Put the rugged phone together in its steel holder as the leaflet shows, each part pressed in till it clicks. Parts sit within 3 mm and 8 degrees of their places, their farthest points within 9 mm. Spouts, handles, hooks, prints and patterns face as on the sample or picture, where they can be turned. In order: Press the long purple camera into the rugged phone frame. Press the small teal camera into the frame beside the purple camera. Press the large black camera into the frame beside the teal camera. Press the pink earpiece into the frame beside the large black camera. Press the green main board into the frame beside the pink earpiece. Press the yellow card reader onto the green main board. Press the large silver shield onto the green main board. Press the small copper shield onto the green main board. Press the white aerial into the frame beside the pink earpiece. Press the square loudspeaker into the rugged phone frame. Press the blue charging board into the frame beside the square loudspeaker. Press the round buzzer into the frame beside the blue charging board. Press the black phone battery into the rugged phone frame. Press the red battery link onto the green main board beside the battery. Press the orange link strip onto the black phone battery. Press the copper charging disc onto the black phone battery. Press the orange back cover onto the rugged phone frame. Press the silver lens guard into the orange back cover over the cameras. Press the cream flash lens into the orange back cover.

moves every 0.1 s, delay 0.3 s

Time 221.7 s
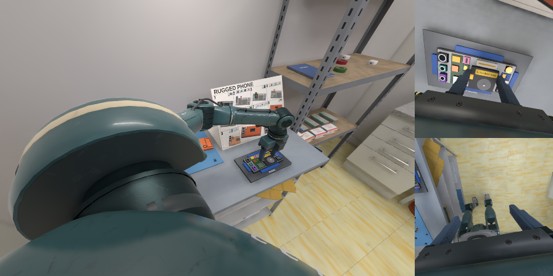C542 R579549242500600500554500416110e603505172 L566630363502600500590499544059e492566351 E558543

L499517500
hold
hold
L499511500
L499506500
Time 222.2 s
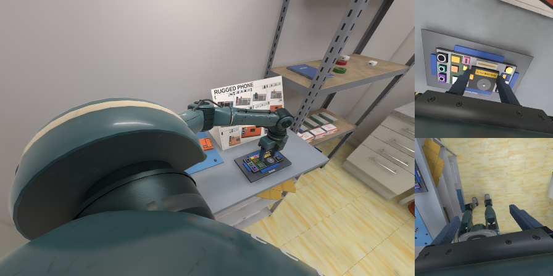C542 R579549242500600500554500416110e604505173 L567630364502600500590498544059e493566351 E558543

L499504500
L499502500
hold
hold
L500501500500500501510
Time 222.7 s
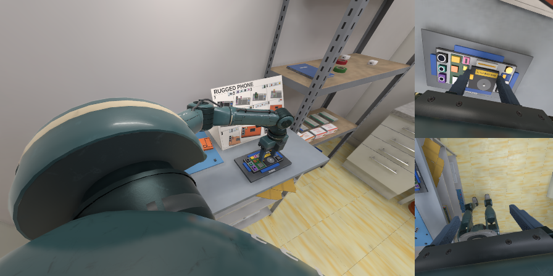C542 R579549242500600500554500416110e603505172 L566630363502600500590498544059e492566351 E558543

L500500500499500501504
Le501496501
L500498500500500500500
L500495500
L500493500
L500492500
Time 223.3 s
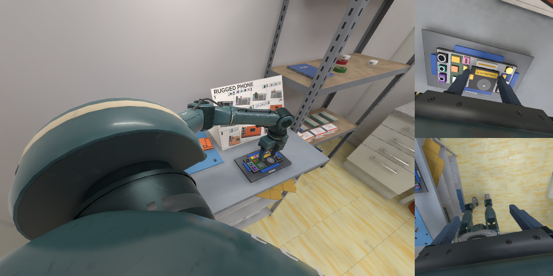C542 R579549242500600500554500416110e603505172 L566630363501600499590499544063e492565351 E558543

L500492500
hold
hold
L500500500
hold
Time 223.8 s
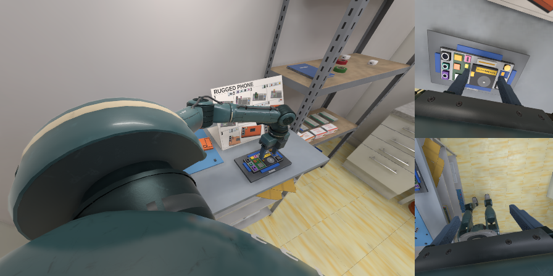C542 R579549242500600500554500416110e603505172 L566626363501600500590499544063e492564352 E558543

L500499500500500500461
L497495500
L492490501500501500500
L477489502500503500500
L462492503500505500500
L446497504500507500500
L439499505499508500500
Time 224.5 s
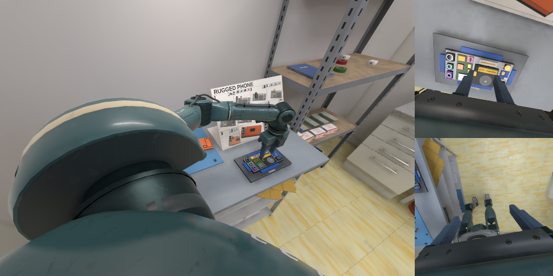C542 R579549242500600500554500416110e603505172 L562623363501600500591499542035e487562353 E558543

L435500505499509500500
L434500505500510501500
L434500504500511501500
L434500505499510500500
L434500505499510500500
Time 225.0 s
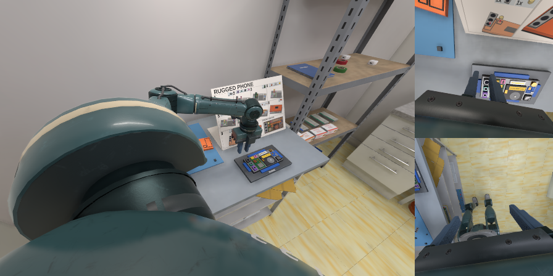C542 R579549242500600500554500416110e603505172 L531622366501600500596499528024e457555355 E558543

L433500505500510501500
L434500505500510501500
L434499505500510500500e465460477
L434499505500510500500
L434499505500510500500
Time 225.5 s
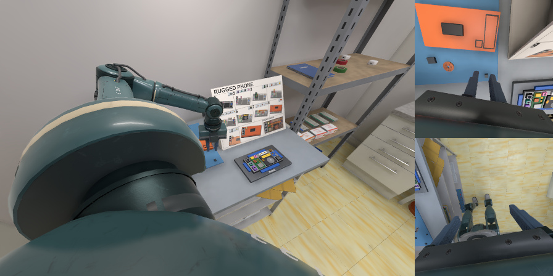C542 R579549242500600500554500416110e603505172 L496622368501600500600499510024e432535347 E558543

L433500505500510501500
L434500506500510500500
L434500506500511500500
L433499505500511501500e485486477
L435499505500511501500
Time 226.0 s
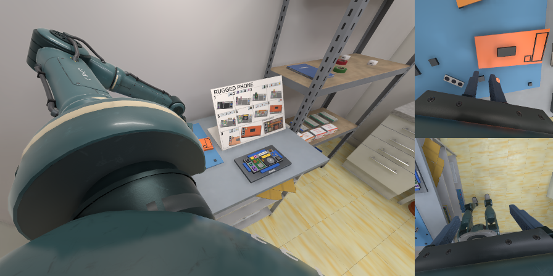C542 R579549242500600500554500416110e603505172 L462623370501600500600499492024e419517334 E558543

L435500505500510500500
L437502505500510500500
L440505504500509500500
L451510503500507501500
L463513503500504501500
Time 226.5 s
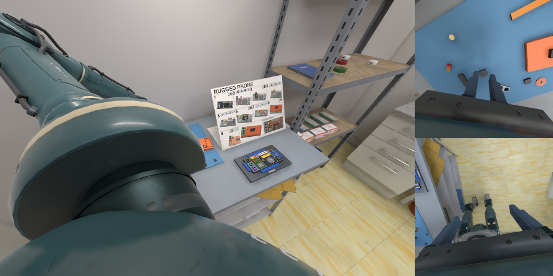C542 R579549242500600500554500416110e603505172 L428623373501600501597499474024e411513323 E558543

L478512502
L489509501500501500500
L496506500
L498504501
hold
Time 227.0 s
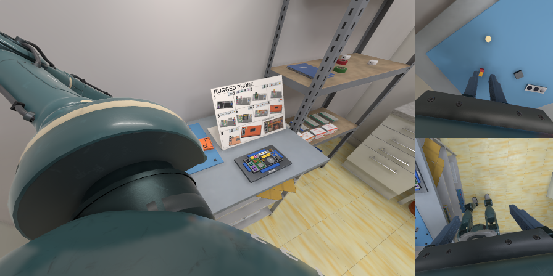C542 R579549242500600500554500416110e603505172 L411628374501600500595499467024e408519322 E558543

hold
hold
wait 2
L500505500500501500500
L500510501
L500512501500501500500
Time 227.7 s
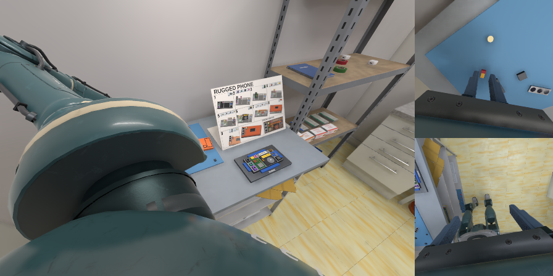C542 R579549242500600500554500416110e603505172 L410629374501600500594499467024e408520322 E558543

L499510500
L500506500
L500504500
hold
hold
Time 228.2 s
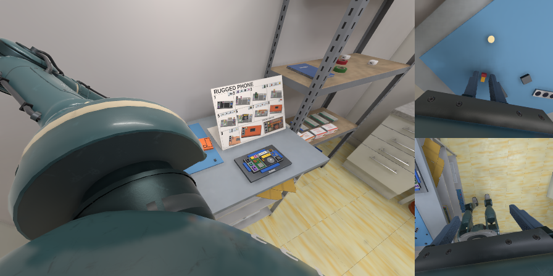C542 R579549242500600500554500416110e603505172 L410634374501600500594499466024e409522324 E558543

hold
L500500500500500500476
hold
hold
hold
hold
